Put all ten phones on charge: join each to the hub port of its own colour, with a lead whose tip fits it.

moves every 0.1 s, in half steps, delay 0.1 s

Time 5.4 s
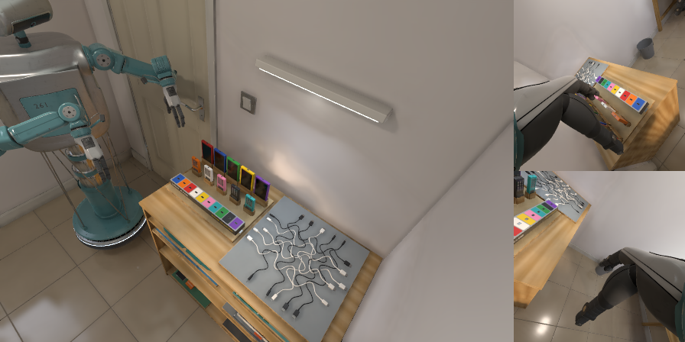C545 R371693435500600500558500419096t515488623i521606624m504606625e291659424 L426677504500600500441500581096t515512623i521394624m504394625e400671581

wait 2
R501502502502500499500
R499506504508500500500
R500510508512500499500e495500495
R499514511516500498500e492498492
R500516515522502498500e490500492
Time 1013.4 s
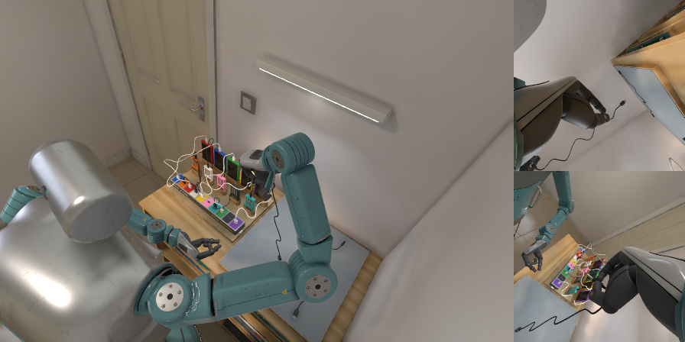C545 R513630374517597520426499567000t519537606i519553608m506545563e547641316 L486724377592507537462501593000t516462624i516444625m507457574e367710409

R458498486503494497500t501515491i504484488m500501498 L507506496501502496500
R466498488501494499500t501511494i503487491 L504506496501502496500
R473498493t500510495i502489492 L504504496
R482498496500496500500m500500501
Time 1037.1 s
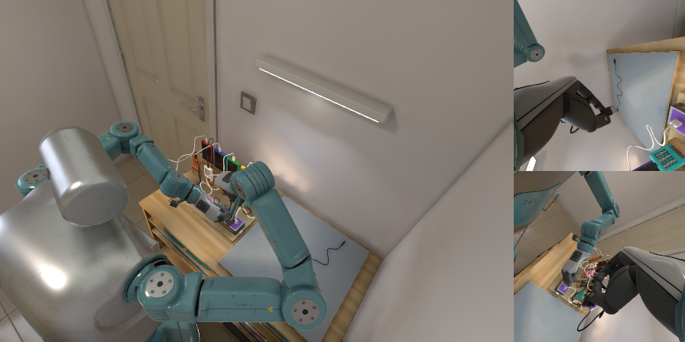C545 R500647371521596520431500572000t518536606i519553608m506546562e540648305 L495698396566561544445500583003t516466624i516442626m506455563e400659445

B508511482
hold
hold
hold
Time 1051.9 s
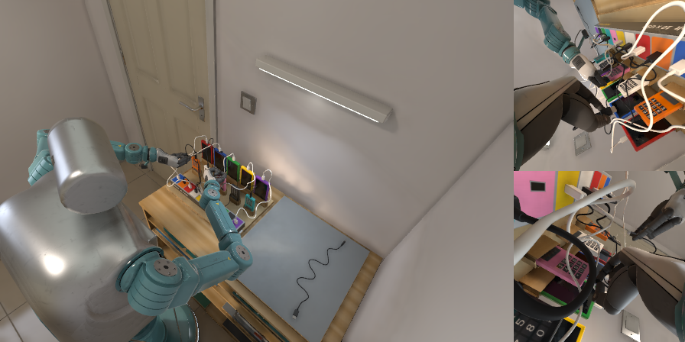C545 R483721468560526576422497562000t514538605i519554608m506544563e504702351 L442711478561527575422500563003t516466624i516442626m506455563e326676447

R504502498
R506504499
R503512499
R503518499502502501500
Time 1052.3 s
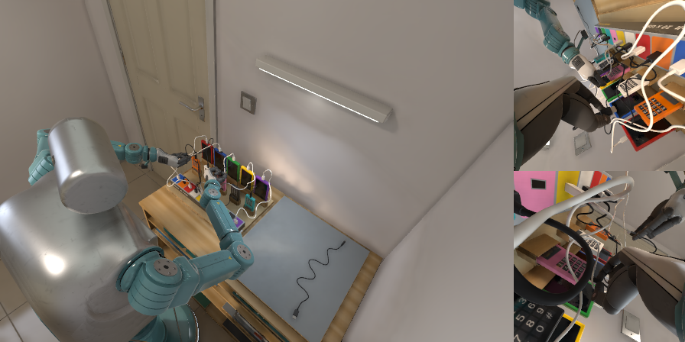C545 R484720468560526576422498562000t515538605i519554608m506544563e505701351 L442711479561527575422500563003t516466624i516442626m506455563e326676447

R502524497
R504528498501500503500
R504530498
R505534496499502502500
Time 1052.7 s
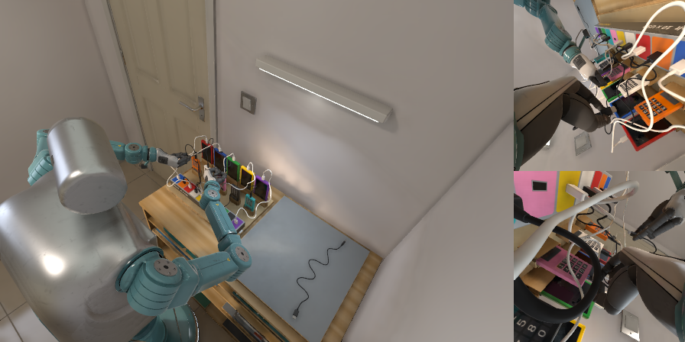C545 R483721468559525577422495562000t513538604i519554608m506544563e503703351 L442710478561527575422500563003t516466624i516442626m506455563e326676447

Lt504474489
hold
hold
R504524498
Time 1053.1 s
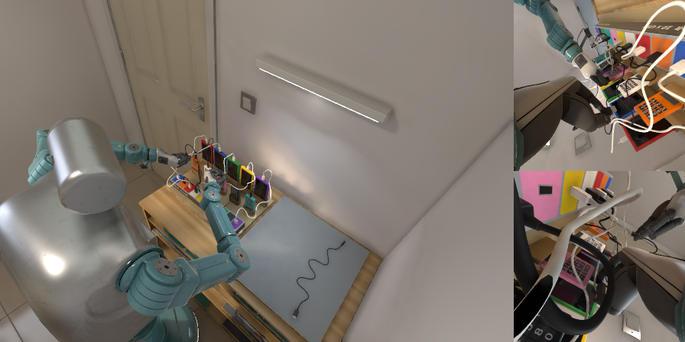C545 R484722468559525577422495562000t512538604i519554608m506544563e502704350 L442711478561527575422500563003t516466624i516442626m506455563e326676447

hold
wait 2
R501514498t507511495i502488492
R500506500t507504499i501496496m500499504
R500506500t505496501i499505499m500499509
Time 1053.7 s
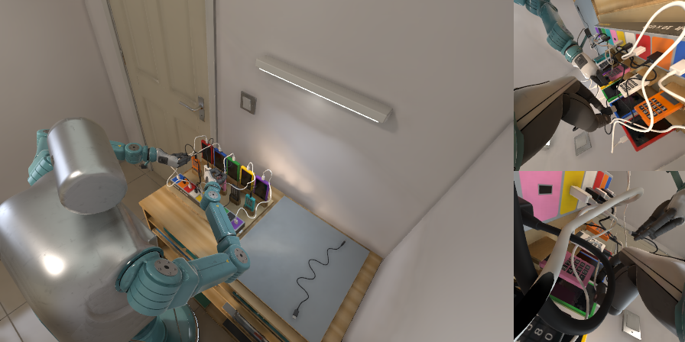C545 R484722468559525576422495562000t512538604i519554608m506544563e502704350 L442710478561527575422500563003t516466624i516442626m506455563e326676447

R500506500t505493502i499509500m500500508
R500498500498500499500t505493502i499509500m500500506
R499484502498500496500i499505500m500500502
R500480500496500495500t500499500i499501500m500500502
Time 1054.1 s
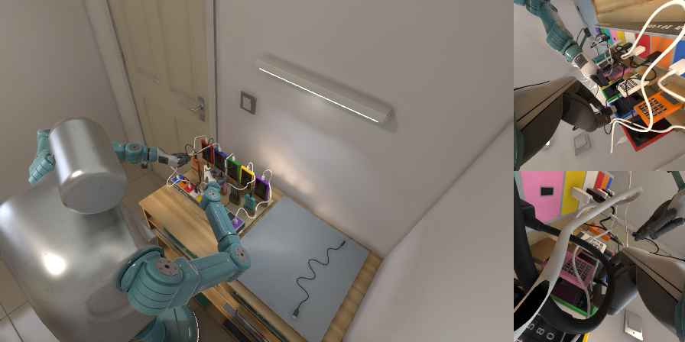C545 R484722468560526576422496563006t517532606i518562608m506544572e503704351 L442711479561527575422500563003t516466624i516442626m506455563e326676447

R500482500496500495500
Ri500499500
Rm500500501
R501500498
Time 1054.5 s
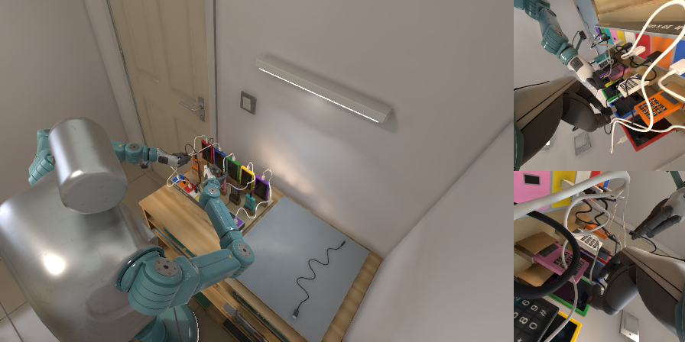C545 R484719468561526575422500563007t518531606i518563608m506543574e505700352 L442710479561527575422500563003t516466624i516442626m506455563e326676447

hold
R500500500
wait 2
R498496496t500497500i500503500
R494490491
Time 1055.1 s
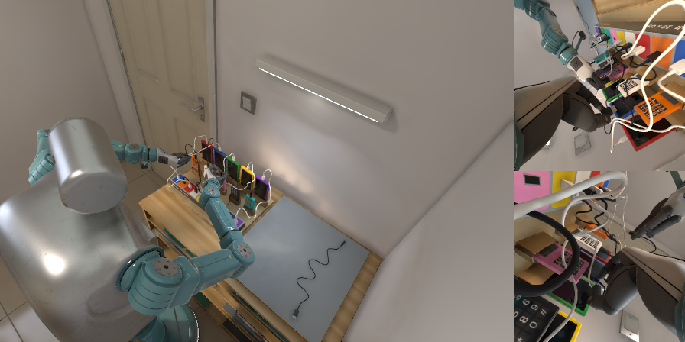C545 R484719468561526575422500563007t518531606i518563608m506543574e505700352 L442711479561527575422500563003t516466624i516442626m506455563e326676447

R488482485499500502500t500498500 L501496498499500502500
R483474482495500504500 L499488497496500502500
R483460479490500508500 L498474496494500506500
R484452477486500510500 L496464495490500508500
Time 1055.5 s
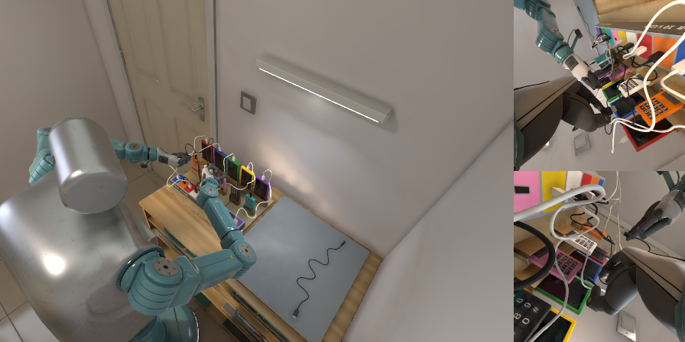C545 R481714464560529575422500563011t518528606i518566608m506543574e508697352 L442709478560529574422500563003t516466624i516442626m506455563e326671449

R487454479484500513500e530450513 L496456495489500509500
R491460482483500515500e527450513 L497456493488500511500e501442510
R496462481481500514500e525454509 L501454488485500512500e504448508
R504464472482498512500 L512456479480498515500e513448513
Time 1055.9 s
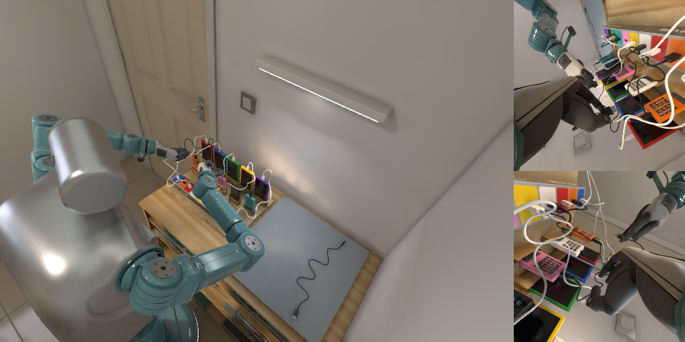C545 R478706460557541571422499563011t518528606i518566608m506543574e513690354 L441701477558538572422500563003t516466624i516442626m506455563e326661450

R516466458485498512500 L524460468476500518500e528454519
R529476442489500509500 L540476455474500521500e549458528
R538488432 L553490446473500523500
R546496425 L561498442470500523500
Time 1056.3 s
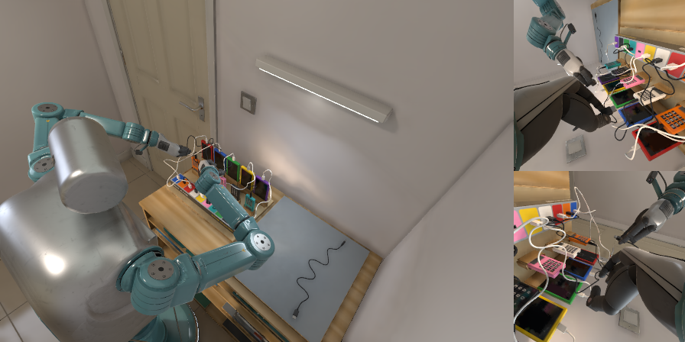C545 R482699449552554566422500562011t518528606i518566608m506543574e522682346 L447694469551559563422500563003t516466624i516442626m506455563e337650456

R549498420 L566502438470500523500
R548500417 L567504436470500523500t502474489
R547502419 L566506438472500520500
R543506428 L556510441479500517500e587482510
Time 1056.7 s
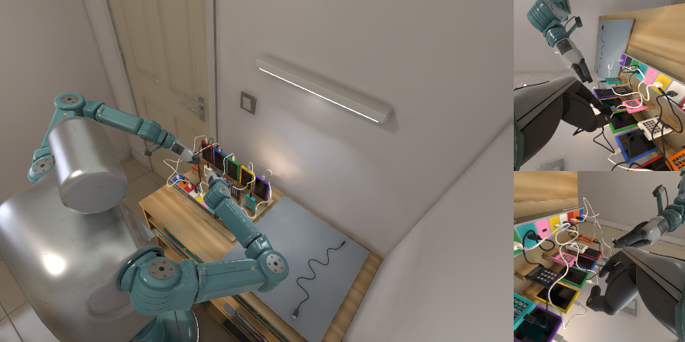C545 R491699434552554566422500562011t518528606i518566608m506543574e529681332 L458696457540577550422500563003t516466624i516442626m506455563e352645461

R536510440501500498500 L542518444488500511500e569492505
R524518453505500496500 L523528448497500501500e545506501
R512522467506500494500 L508534452508500491500e522528503
R502532479507500493500 L493546457517502485500e504558505
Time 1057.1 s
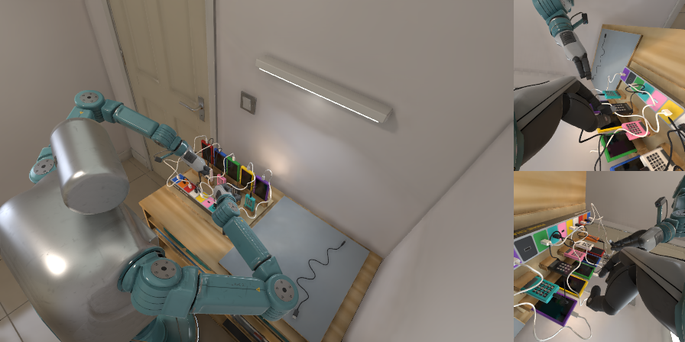C545 R499701421553552567422500562011t518528606i518566608m506543574e532680315 L468700445533584543422500562003t516466624i516442626m506455563e367643462

R498538492510500492500 L489552466525502481500
R498536496511500491500 L493552478527500477500
R494536494511500491500 L498554489528500476500
R494538494511502491500 L506558502524500478500
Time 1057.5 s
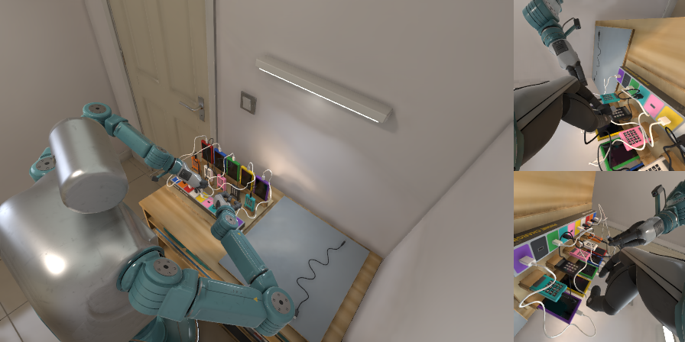C545 R499708418556544570421500562011t518528606i518566608m506543574e530686309 L466710437544572555422499563003t516466624i516442626m506455563e367658463

R496538495511500491500 L513560513522500481500
R496538495510500492500 L513560516517500485500
R496536495510500492500 L510558514513498487500e498554484
R494536494511500491500 L504552508508498491500e500544486
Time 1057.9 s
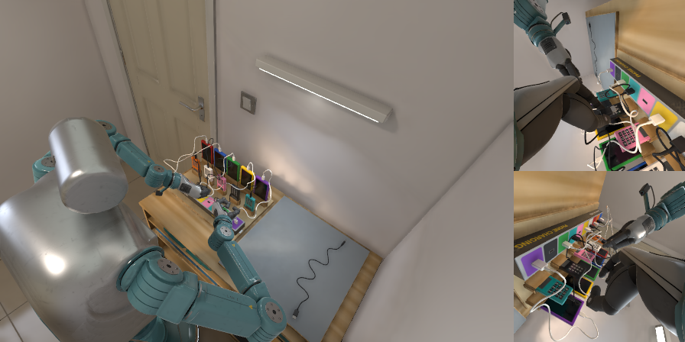C545 R498716417558535573422500562011t518528606i518566608m506543574e525694305 L469722439552556565422501562003t516466624i516442626m506455563e366675460

R494536494510500492500 L502548504
R496530495509500494500 L502540501502500497500
R498524496508500496500 L500532500
R497518498506500494500 L498522499501498498500
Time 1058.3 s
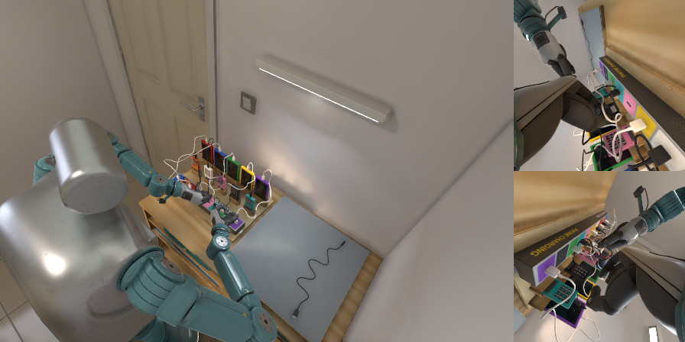C545 R497723416560526576422500562011t518528606i518566608m506543574e520701301 L470732441554551567421502562003t516466624i516442626m506455563e365683457

R498512499 L500514500
hold
hold
hold
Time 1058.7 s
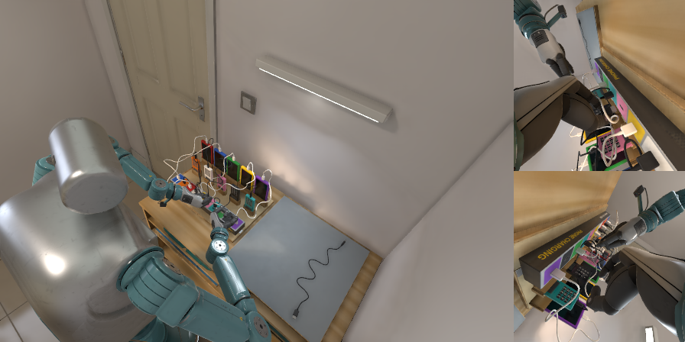C545 R497725416561523576422500562011t518528606i518566608m506543574e517704299 L469735441554550568421502561003t516466624i516442626m506455563e365686456

hold
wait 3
L501510503499498497500
L499518504499498494500
L498520503499500494500
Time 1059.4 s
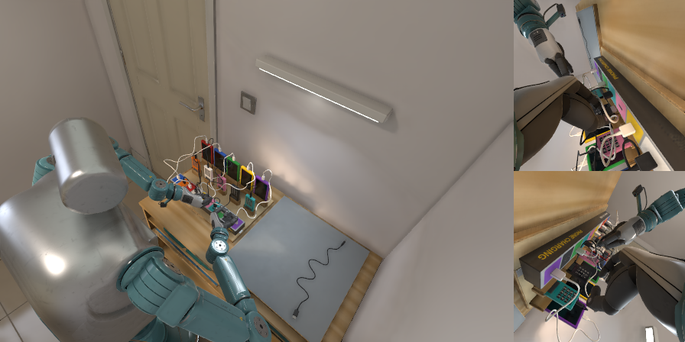C545 R497725416561523576422500562011t518528606i518566608m506543574e517704299 L470736441554549568420503560003t516466624i516442626m506455563e365687456

L499512502499500494500
L499510502497500493500
L497508501494500494500
L496506502496500495500
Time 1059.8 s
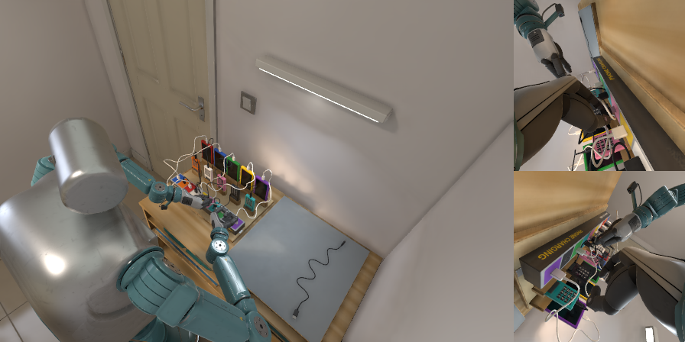C545 R497725416561523576422500562011t518528606i518566608m506543574e517704299 L469739441556548567421508560003t515466624i516441626m506455563e363691454

hold
hold
hold
hold
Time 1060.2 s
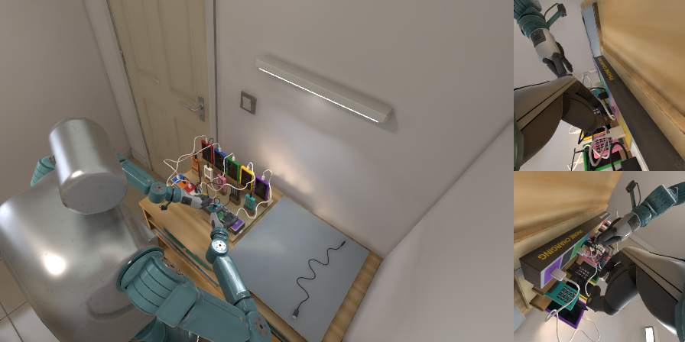C545 R497725416561523576422500562011t518528606i518566608m506543574e517704299 L469739441557548567421510560003t515466624i516441626m506455563e361692453

L500504500497500501500
hold
L501506498498500499500
L501508498
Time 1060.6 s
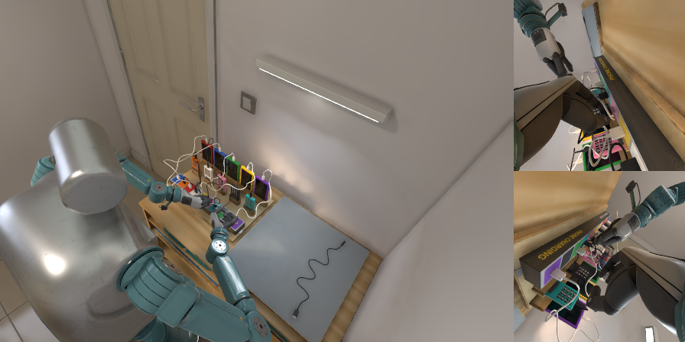C545 R497725416561523576422500562011t518528606i518566608m506543574e517704299 L469739441557548566421511560003t515466624i516441626m506455563e361692453

hold
hold
L498506499
L497508498498500499500
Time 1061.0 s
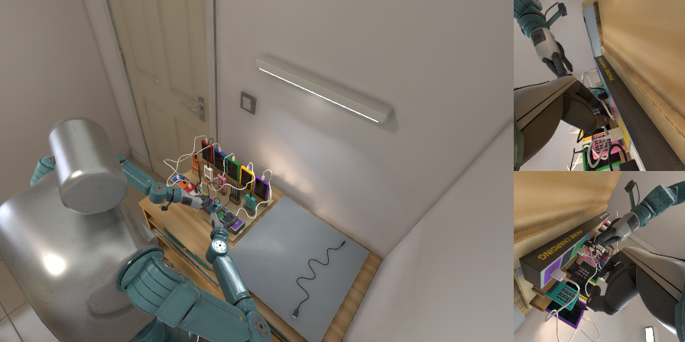C545 R497725416561523576422500562011t518528606i518566608m506543574e517704299 L470739441558548566421511560003t513466624i516441626m506455563e361692452

L497512498
L496514499
hold
L497510501
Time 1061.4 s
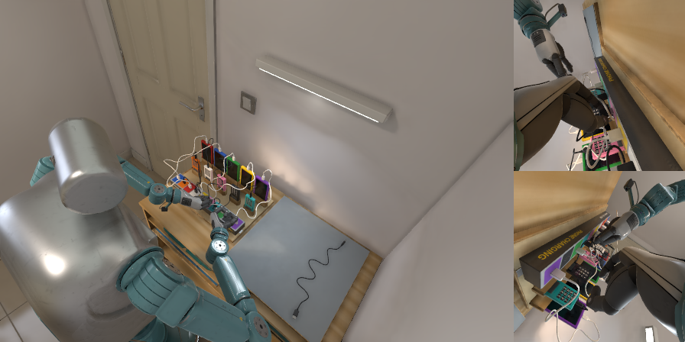C545 R497725416561523576422500562011t518528606i518566608m506543574e517704299 L470740441558547566421513561002t512465624i516441626m506455563e361694452

hold
hold
L496510502496498499500t507472488i506530486
L496512502493498496500i506531485
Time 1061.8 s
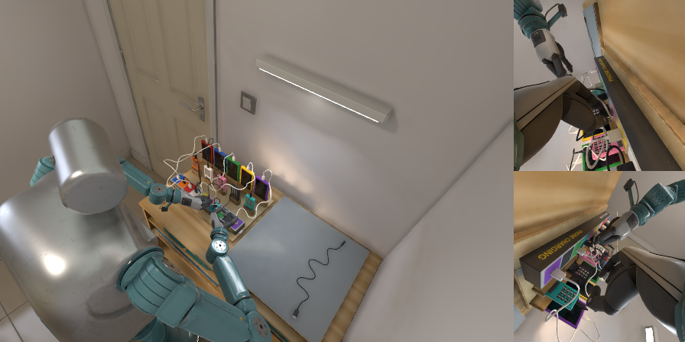C545 R497725416561523576422500562011t518528606i518566608m506543574e517704299 L470740441558547566421513560002t512465624i516441626m506455563e361694452

L496512502493500496500t507471488
L496514502495500497500
L496514502
hold
